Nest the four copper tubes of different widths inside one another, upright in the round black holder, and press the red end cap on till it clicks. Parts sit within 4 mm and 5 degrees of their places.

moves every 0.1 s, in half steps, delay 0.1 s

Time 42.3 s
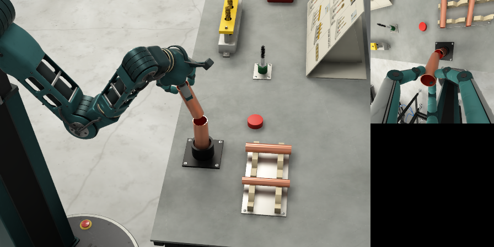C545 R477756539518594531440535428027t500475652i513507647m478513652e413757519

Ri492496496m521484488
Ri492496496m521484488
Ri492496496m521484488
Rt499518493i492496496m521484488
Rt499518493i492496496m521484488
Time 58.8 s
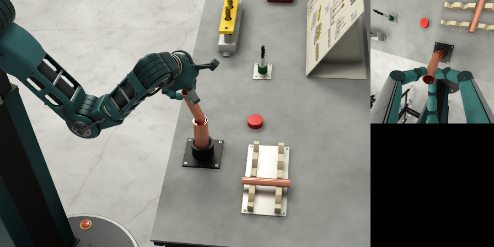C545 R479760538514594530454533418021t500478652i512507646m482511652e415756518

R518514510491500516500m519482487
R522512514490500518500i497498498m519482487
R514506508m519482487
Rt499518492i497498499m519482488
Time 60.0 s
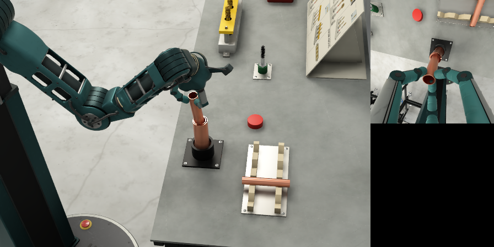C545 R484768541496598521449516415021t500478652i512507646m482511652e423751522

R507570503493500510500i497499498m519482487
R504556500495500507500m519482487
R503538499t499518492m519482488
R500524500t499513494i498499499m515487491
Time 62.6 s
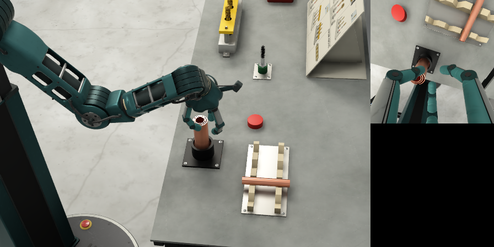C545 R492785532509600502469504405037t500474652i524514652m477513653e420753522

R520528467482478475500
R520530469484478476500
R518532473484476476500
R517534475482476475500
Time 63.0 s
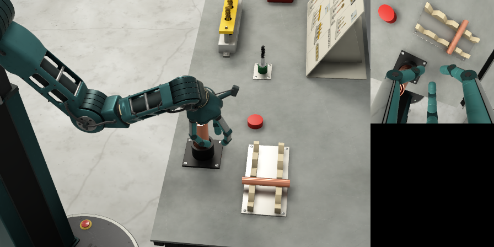C545 R497792525527596493486496401037t500474652i524514652m477513653e416756522

R516536477482478475500
R516536477485478474500
R516536478485476474500
R517534479484476476500
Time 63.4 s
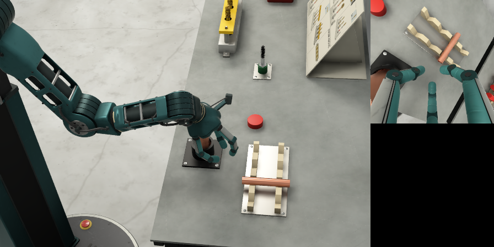C545 R501799519547588488502485401037t500474652i524514652m477513653e410759521

R517534479482478475500
R517534479483478473500
R517534481484478476500
R516528483485480479500
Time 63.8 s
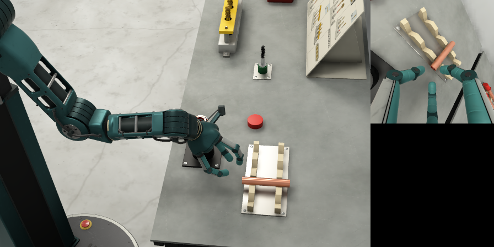C545 R505807515564576487515471405037t500474652i524514652m477513653e406761521

R513522484488482482500
R514518488494490489500
R515516491498496495500
R509510493
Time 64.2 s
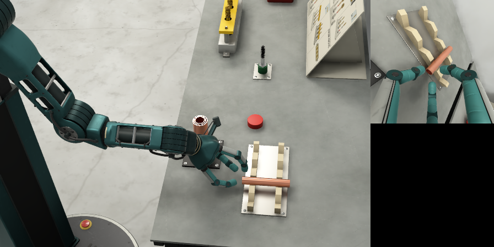C545 R509811512573567489521463409037t500474652i524514652m477513653e407760519

R506504496
hold
hold
hold
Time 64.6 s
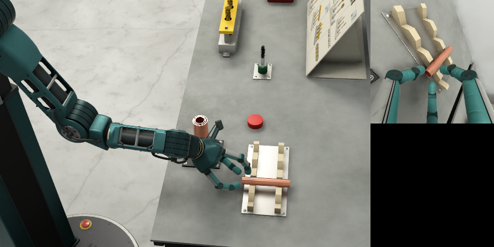C545 R510812511574567489521463410037t500474652i524514652m477513653e408760519

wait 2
R507508499
R514516497
R519518497
R519516497
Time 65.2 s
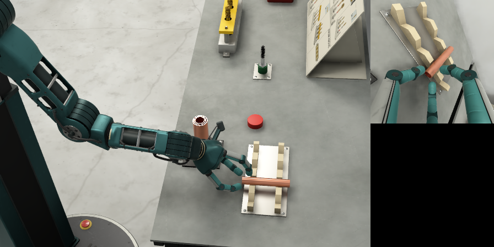C545 R512814511574567489521463410037t500474652i524514652m477513653e411758518

R514512497
R509506499
hold
R500500500
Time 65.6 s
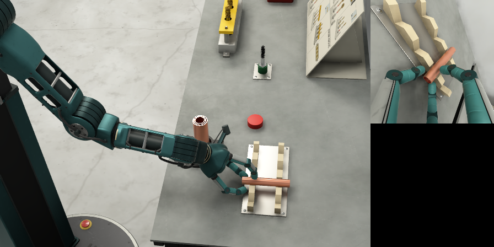C545 R515817511574567489521463410037t500474652i524514652m477513653e414756517

Rt500503500i498499500m503498500
Rt500505500i496498500m505497500
hold
Rt500505500i496498500m505497500
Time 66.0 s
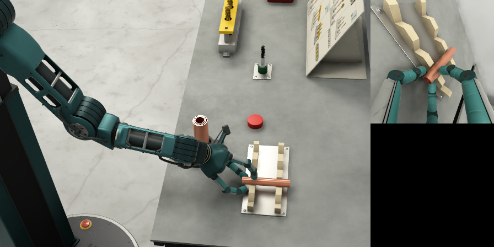C545 R515817511574567489521463410029t500478652i521512652m480511653e414756517

Rt500505500i496498500m505497500
R500500500t500502500i499500500m505497500
Rt500499500m505497500
Rt500504498i496497498m504498498
Rt500506498i494496498m505497497
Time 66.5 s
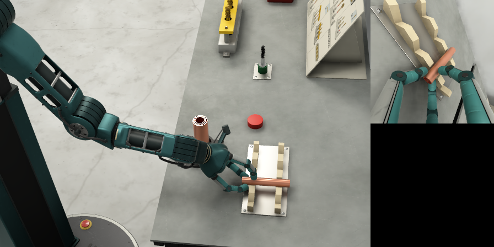C545 R515817510574567489521463410025t500479653i520512653m485509654e414756517

Rm503498497
hold
Rt500504498i495497498m504498498
hold
R500500500t500506498i494496497m506496497
R500494500t500510496i488493494m511494494
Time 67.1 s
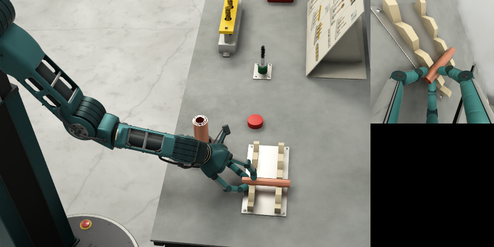C545 R515817511574567489521463410024t500480653i519511653m484509653e414756517

R500484500t500515493i482489490m517490490
R503474499t500515493i482489491m518490490
R504468500i485490492
R509468499t500513494i490493495m515491492
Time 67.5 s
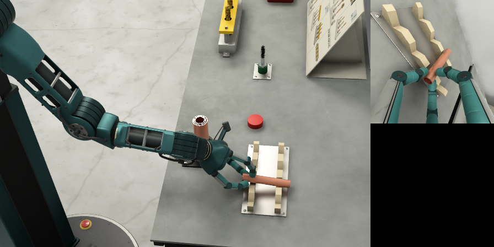C545 R515812511574567490521463410018t500481652i514508650m485508652e413757518

R512468498i492494496
R514466497i493495497m515491492
R514468497i494495497m514490492
R509480499t500514493i493495496m515489491
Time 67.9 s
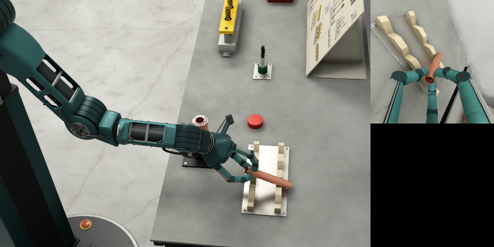C545 R518805510573567489521463410017t500481652i513508651m486508652e415755517

Rt500516492i490493494m517488489
Rt500517492i488492493m518487488
Rt500518491i487491492m519486487
R503498499499500502500i487491492m519486487
R512486498503500514500i488491492m519486487
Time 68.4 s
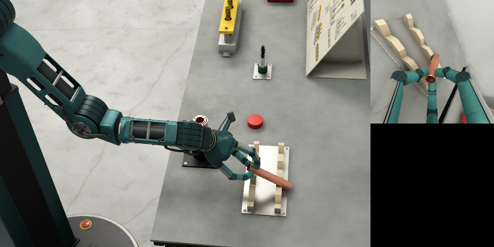C545 R518804510573567489521463410016t500482652i513508651m486508652e416755517

R520474498505500528500i488491492m519486487
R526470496505500535500i488491492m518485487
R524468495505500535500i488491492m518485487
R514460497503500523500i488491492m518485487
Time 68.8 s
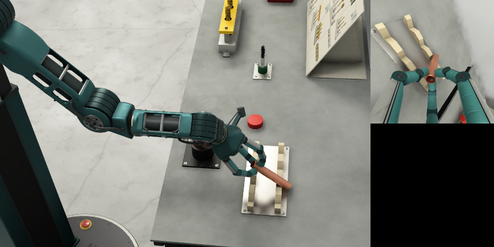C545 R522799509558581492528471409016t500482652i513508651m486508651e432741514

R499454502502502510500i488491492m518485487
R480454511506512507500i488491493m518484488
R467454521511520509500i488491493m517484488
R460450527517524511500i488491493m517484488
